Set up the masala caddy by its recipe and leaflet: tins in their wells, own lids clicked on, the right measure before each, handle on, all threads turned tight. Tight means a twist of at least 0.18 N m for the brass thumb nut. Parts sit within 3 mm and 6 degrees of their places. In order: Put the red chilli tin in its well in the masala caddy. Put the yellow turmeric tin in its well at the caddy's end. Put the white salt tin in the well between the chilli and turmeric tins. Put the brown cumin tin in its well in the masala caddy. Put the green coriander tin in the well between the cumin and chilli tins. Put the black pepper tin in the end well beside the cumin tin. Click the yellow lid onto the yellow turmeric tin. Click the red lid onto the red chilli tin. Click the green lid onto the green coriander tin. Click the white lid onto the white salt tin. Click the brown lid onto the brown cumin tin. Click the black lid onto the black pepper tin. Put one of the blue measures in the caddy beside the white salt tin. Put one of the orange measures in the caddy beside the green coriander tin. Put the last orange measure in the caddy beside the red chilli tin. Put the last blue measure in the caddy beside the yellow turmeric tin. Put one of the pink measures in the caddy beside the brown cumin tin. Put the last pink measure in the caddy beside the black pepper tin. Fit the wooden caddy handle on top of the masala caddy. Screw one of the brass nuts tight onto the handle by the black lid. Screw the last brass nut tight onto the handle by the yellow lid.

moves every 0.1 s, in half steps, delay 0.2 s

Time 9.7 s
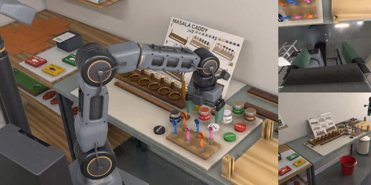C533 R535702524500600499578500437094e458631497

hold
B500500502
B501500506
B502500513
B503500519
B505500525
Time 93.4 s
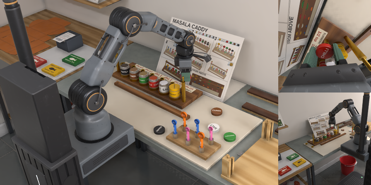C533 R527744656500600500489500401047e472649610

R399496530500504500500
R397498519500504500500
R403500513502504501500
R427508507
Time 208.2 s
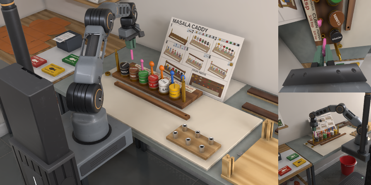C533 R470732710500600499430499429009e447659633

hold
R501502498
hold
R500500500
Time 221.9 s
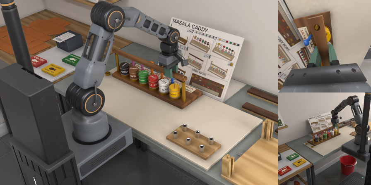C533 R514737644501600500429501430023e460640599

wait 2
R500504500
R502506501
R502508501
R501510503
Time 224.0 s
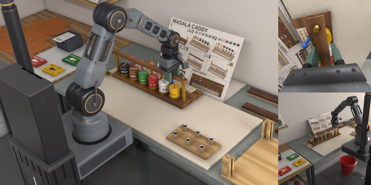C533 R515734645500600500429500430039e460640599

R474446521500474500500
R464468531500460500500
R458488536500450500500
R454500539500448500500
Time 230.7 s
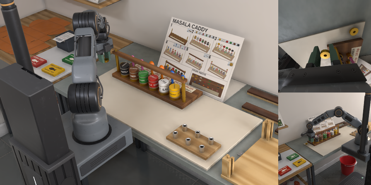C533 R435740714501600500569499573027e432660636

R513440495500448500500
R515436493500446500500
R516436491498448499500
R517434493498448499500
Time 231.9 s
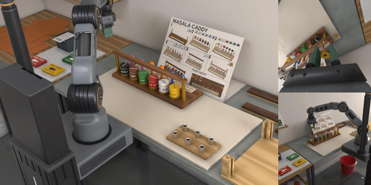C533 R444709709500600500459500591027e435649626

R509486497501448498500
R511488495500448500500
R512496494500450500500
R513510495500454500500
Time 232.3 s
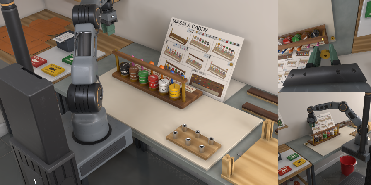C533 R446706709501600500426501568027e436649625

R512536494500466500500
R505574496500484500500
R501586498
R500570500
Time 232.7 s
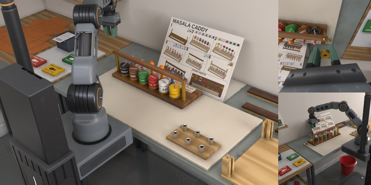C533 R448717707500600499412501547027e437649625

R500538500
R500514500
hold
hold
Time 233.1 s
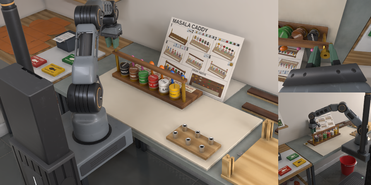C533 R448725708501600500412501547027e437651627

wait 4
R506504502
R510510502
R506514502
R503514499
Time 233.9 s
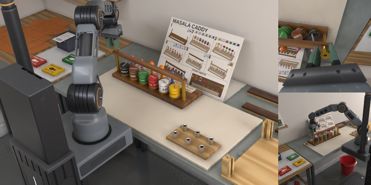C533 R449726708500600499412501547027e438652628

R500514500
R500516500
R500514500
R500512500
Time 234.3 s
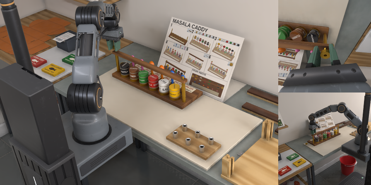C533 R449729708500600499412501547027e438652629

hold
R500504500
hold
hold
R500504500500500500510
R500504500500500500509
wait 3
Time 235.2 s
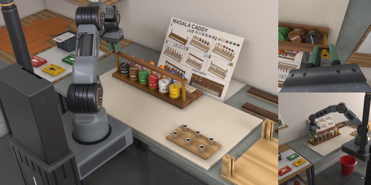C533 R449731708500600500412501547030e438653629

hold
R502498504
R508496513
R510496514
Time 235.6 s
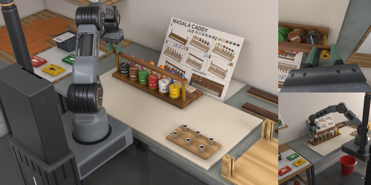C533 R450731709501600500412501547036e438653630

R504496508
hold
hold
hold
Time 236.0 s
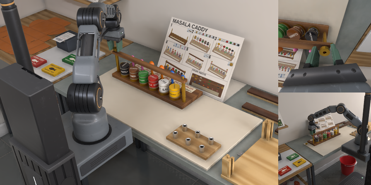C533 R450730710500600500412501547036e438655631

R500500500500500500464
hold
hold
hold
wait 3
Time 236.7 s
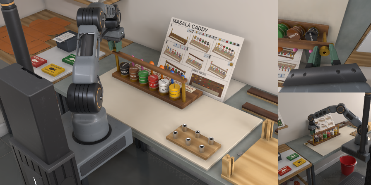C533 R450730710501600500412501547027e438655631

hold
R500502500
hold
R500504500
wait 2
R500504500500544500500
R500504500500590500500
R500504500502606501500
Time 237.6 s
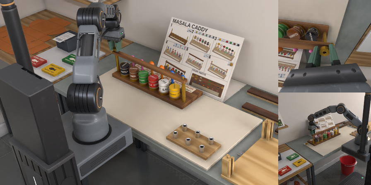C533 R450730710501600500419501559027e438655631

R500504500502606501500
R500504500500608500500
R500504500500608500500
R500504500502608501500
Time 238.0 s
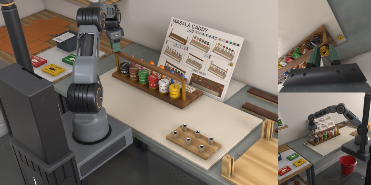C533 R450730710501600500486500599027e438655631

R500504500502606501500
R500504500502608501500
R500504500502606501500
R500504500502606501500
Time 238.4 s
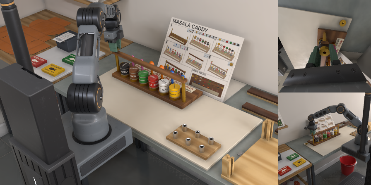C533 R450730710501600500570500571027e438655631

R500502500500608500500
R500502500500608500500
R500502500502606501500
R500502500502606501500
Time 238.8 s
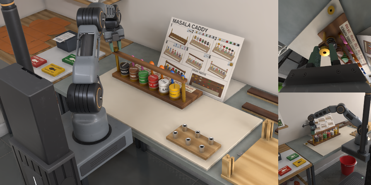C533 R450730710501600500600499497027e438655631

R500502500502606501500
R500502500501604503500
R500502500501606503500
R500502500502606501500
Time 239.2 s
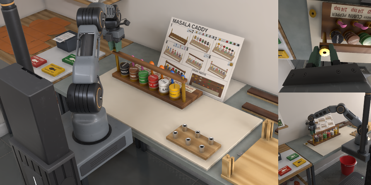C533 R450730710501600500567499426027e438655631

R500502500502606501500
R500502500502606501500
R500502500502606501500
R500502500502606501500
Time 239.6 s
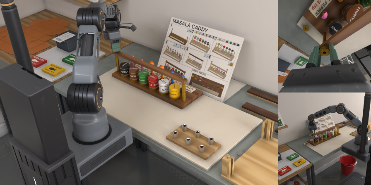C533 R450731710501600499491499400027e438655631

R500502500502604501500
R500502500502606501500
R500502500502606501500
R500502500502606501500
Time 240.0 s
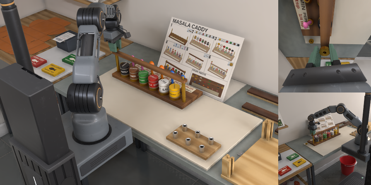C533 R450731710501600499422500437027e438655631

R500502500500598500500
R500502500500560500500
R500502500500522500500
hold
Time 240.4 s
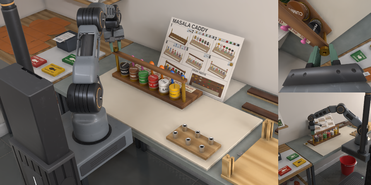C533 R450731710500600500401500490027e438655631

hold
R500500500500498500510
R500500500500498500507
hold
hold
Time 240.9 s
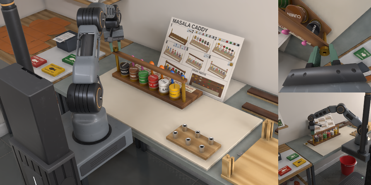C533 R450731710500600499401500490032e438655631

R500500500500492500500
R500500500500454500500
R500500500500414500500
R500500500500398500500
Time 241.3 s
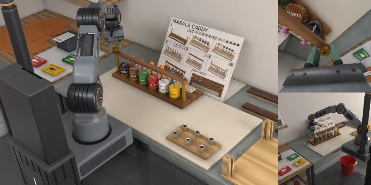C533 R450731710500600499406500466034e438655631

R500500500500394500500
R500500500500394500500
R500500500500392500500
R500500500500394500500
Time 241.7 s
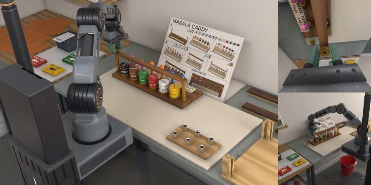C533 R450731710500600500451500413034e438655631

R501500498500392500500
R501500498500394500500
R500500500500394500500
R500500500500392500500
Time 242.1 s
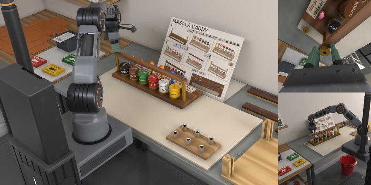C533 R450731710500600500541500409034e438655631

R500500500501394498500
R500500500501394498500
R500500500498394499500
R500500500498392499500
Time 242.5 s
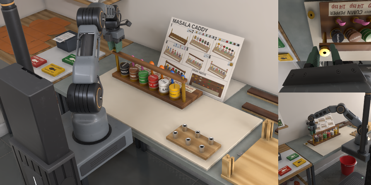C533 R450731710501600500595499467034e438654631

R500500500500394500500
R500498500500394500500
R502500501500394500500
R500500500500394500500
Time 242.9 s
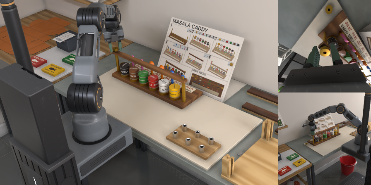C533 R450731710500600500588500547034e438654631

R500500500500394500500
R500500500501394498500
R501500498501392498500
R500500500498392499500
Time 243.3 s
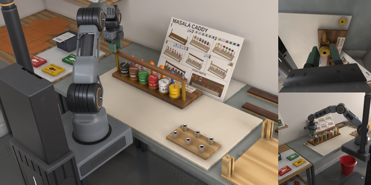C533 R450731710500600500526500597034e438655631

R500500500498394499500
R500500500500394500500
R501498498500392500500
R500500500500394500500
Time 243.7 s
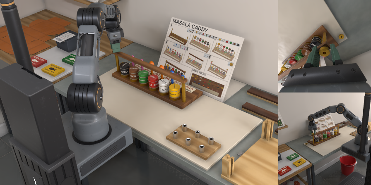C533 R450731710500600500455501589034e438655631

R500500500500400500500
R500500500500440500500
hold
R500500500500498500500
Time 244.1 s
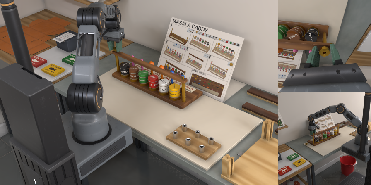C533 R450731710500600499409501541034e438655631

hold
R500500500500500500466
hold
hold
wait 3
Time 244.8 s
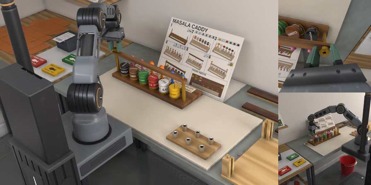C533 R451731710500600499409501541028e438655631

R500500500500508500500
R500500500500546500500
R500500500502586501500
R500500500502602501500
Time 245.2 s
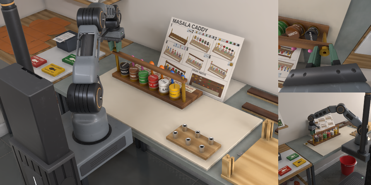C533 R450731710501600499412501548027e438655631

R500500500500606500500
R500500500500608500500
R500500500502606501500
R500500500502606501500
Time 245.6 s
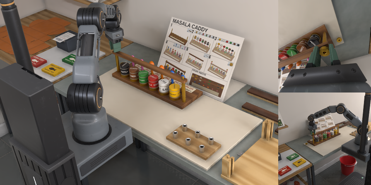C533 R451731710501600499472501596027e438655631

R500500500502606501500
R500500500502606501500
R500500500502608501500
R500500500502608501500
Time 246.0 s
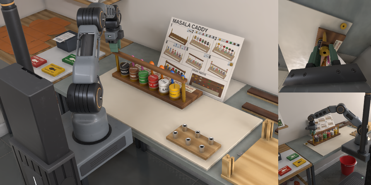C533 R451731710501600500559500581027e438655631

R500500500500606500500
R500500500500606500500
R500500500502606501500
R500500500500608500500
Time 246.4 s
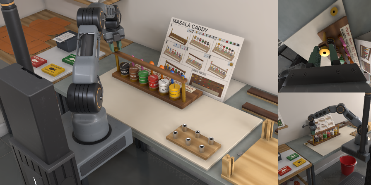C533 R450731710501600500598500522027e438655631

R500500500500608500500
R500500500502606501500
R500500500502606501500
R500500500502608501500
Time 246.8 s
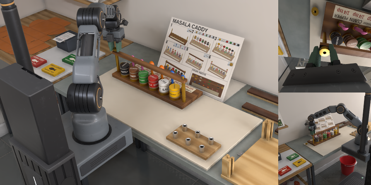C533 R450731710501600500582499443027e438655631

R500500500502606501500
R500500500502606501500
R500500500502606501500
R500500500502608501500
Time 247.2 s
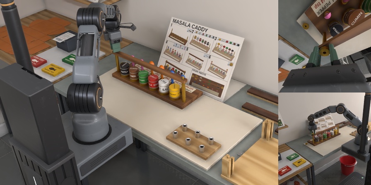C533 R450731710501600499514499401027e438655631

R500500500502606501500
R500500500502606501500
R500500500502608501500
R500500500500606500500
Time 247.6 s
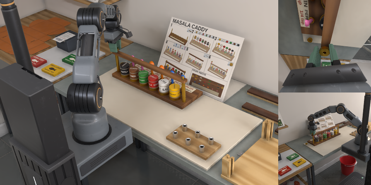C533 R450731710500600499437500422027e438655631

R500500500500600500500
R500500500500562500500
R500500500500520500500
hold
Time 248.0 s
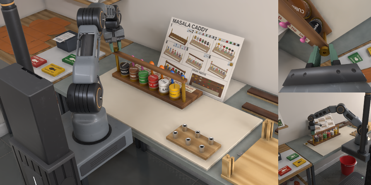C533 R450731710500600499401500489027e438655631

hold
R500500500500500500510
R500500500500500500507
hold
hold
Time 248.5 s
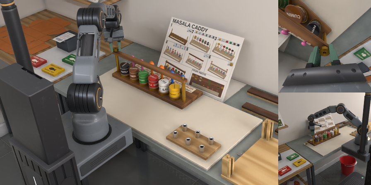C533 R450731710500600499400500490027e438655631

hold
hold
R500500500500492500500
R500500500500454500500
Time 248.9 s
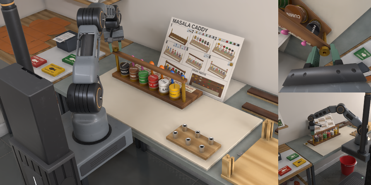C533 R450731710500600499401500489034e438655631

R500498500500414500500
R500498500500396500500
R500500500501394498500
R501500498500394500500
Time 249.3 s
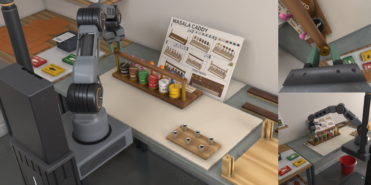C533 R450731710501600500427500432034e438655631

R501500498500392500500
R500500500500392500500
R500500500500394500500
R500500500500392500500
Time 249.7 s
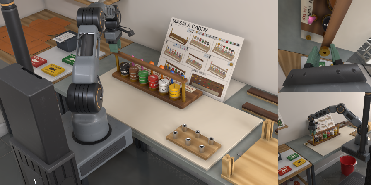C533 R450731710501600500490500401034e438655631

R500500500500392500500
R500500500500394500500
R500500500501394498500
R500500500499394497500
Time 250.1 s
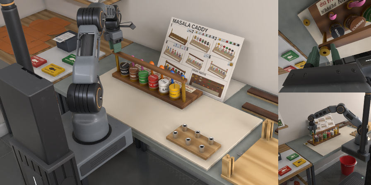C533 R450731710500600500567500426034e438655631

R500500500498392499500
R500500500500396500500
R501500498500392500500
R501498498500392500500
